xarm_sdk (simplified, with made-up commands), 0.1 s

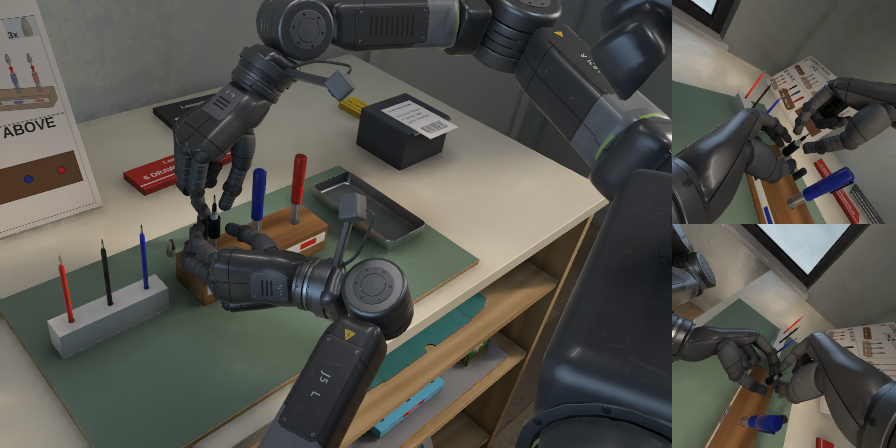R 526 -44 932, 2 6 -100, 27 96 6, 5, tips 15 32 125, 16 61 125, 6 44 74, -10 41 66, -22 39 59. L 520 -42 891, 85 -49 -21, -50 -87 0, 25, tips 14 -27 125, 23 -66 125, 6 -67 125, -10 -40 66, -21 -39 60. Base. Camera 136 432 1376, 35 -72 -60, -85 -51 12
right.set_servo_cartesian([525.7, -43.9, 931.7, 176.6, 0.1, 164.4])
right.set_gripper_position(48)
right.move_thumb(15.1, 32.1, 124.7)
right.move_index(15.7, 61.2, 125.3)
right.move_middle(6.4, 43.8, 74.4)
right.move_ring(-9.8, 40.6, 66.0)
right.move_little(-21.6, 39.0, 59.3)
left.set_servo_cartesian([520.1, -41.6, 891.0, -179.3, -77.9, -30.6])
left.set_gripper_position(223)
left.move_thumb(14.5, -26.6, 124.5)
left.move_index(23.5, -66.5, 125.3)
left.move_middle(6.0, -67.0, 125.1)
left.move_ring(-9.6, -40.3, 65.9)
left.move_little(-21.0, -38.8, 59.5)
base.move(0.0, 0.0, 0.0)

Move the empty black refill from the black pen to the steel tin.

right.set_servo_cartesian([525.7, -43.9, 932.0, 176.6, 0.1, 164.3])
right.set_gripper_position(37)
right.move_thumb(15.1, 35.1, 124.7)
right.move_index(15.6, 59.4, 125.3)
right.move_middle(6.3, 43.7, 74.4)
right.move_ring(-9.8, 40.6, 66.2)
right.move_little(-21.2, 39.5, 58.9)
left.set_servo_cartesian([520.2, -41.4, 891.0, -179.3, -77.9, -30.6])
left.set_gripper_position(222)
left.move_thumb(14.6, -26.4, 124.5)
left.move_index(23.4, -65.8, 125.3)
left.move_middle(5.9, -67.1, 125.1)
left.move_ring(-9.7, -40.1, 65.7)
left.move_little(-20.7, -38.8, 59.6)
base.move(0.0, -0.1, 0.0)
